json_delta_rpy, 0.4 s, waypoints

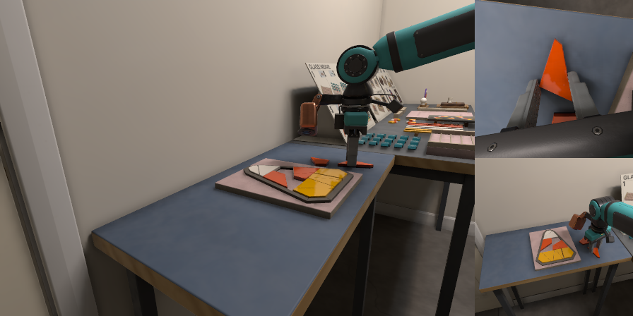R 578 208 19, 0 0 -100, -57 82 0, 35. Camera 229 828 229, 77 -57 -29, -61 -79 -4

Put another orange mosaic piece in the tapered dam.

{"arm": {"position": {"x": -1.1, "y": 32.4, "z": 32.7}, "rotation": {"roll": 0.0, "pitch": 0.0, "yaw": -11.9}, "grip": 0.00}}
